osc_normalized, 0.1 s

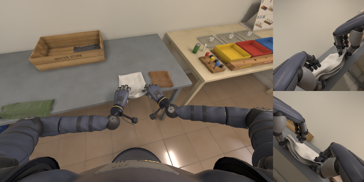R 520 -54 23, 59 39 -70, 59 39 71, 2, tips 16 35 125, 24 51 126, 3 52 126, -13 48 122, -28 49 109. L 495 54 28, 69 -15 -71, -69 15 -71, 39, tips 15 -20 125, 21 -74 126, 4 -74 125, -12 -74 122, -28 -76 109. Base. Head 0 55. Camera 121 0 592, 57 0 -82, 0 -100 0

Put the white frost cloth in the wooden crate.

[0.000, 0.000, 0.000, 0.000, 0.000, 0.000, 1.00, 0.000, 0.000, 0.000, 0.000, 0.000, 0.000, 0.000, 0.000, 0.000, 0.000, 0.000, 0.000, 0.000, 0.000, 0.000, 0.003, 0.001, 0.018, 0.000, 0.000, 0.000, 0.12, 0.000, 0.000, 0.000, 0.000, -0.007, -0.001, 0.000, 0.000, 0.000, 0.000, 0.000, 0.000, 0.000, 0.000, 0.000, 0.000, 0.000, 0.000, 0.000, 0.000]
